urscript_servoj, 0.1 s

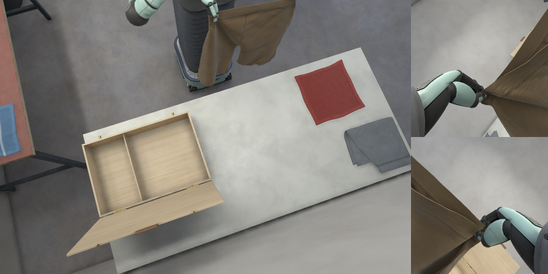R joints 83 49 -23 117 92 -127 96, 490 -125 1382, 50 8 -87, 85 14 50, 0, tips 11 41 100, 20 46 105, 8 52 107. L joints 70 69 -17 120 89 -94 72, 494 205 1382, 54 -16 -82, -79 22 -57, 0, tips 17 -41 102, 19 -47 106, 6 -41 103. Torso joints 335. Base. Camera 1057 -352 2243, -19 7 -98, 32 95 1
servoj([1.4428, 0.8480, -0.4072, 2.0492, 1.6053, -2.2198, 1.6801]) # right
rq_move(255) # right
set_thumb([0.011, 0.041, 0.100]) # right
set_index([0.020, 0.046, 0.105]) # right
set_middle([0.008, 0.052, 0.107]) # right
servoj([1.2288, 1.2128, -0.3013, 2.0882, 1.5543, -1.6322, 1.2616]) # left
rq_move(255) # left
set_thumb([0.017, -0.041, 0.102]) # left
set_index([0.019, -0.047, 0.106]) # left
set_middle([0.006, -0.041, 0.103]) # left
set_torso([0.335])
set_base([0.000, 0.000, 0.0000])

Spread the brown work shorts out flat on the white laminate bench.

servoj([1.4433, 0.8499, -0.4062, 2.0510, 1.6076, -2.2206, 1.6811]) # right
set_thumb([0.018, 0.068, 0.082]) # right
set_index([0.015, 0.022, 0.090]) # right
set_middle([0.005, 0.034, 0.098]) # right
servoj([1.2294, 1.2151, -0.3006, 2.0897, 1.5558, -1.6338, 1.2629]) # left
set_thumb([0.019, -0.071, 0.080]) # left
set_index([0.015, -0.017, 0.089]) # left
set_middle([0.004, -0.032, 0.098]) # left
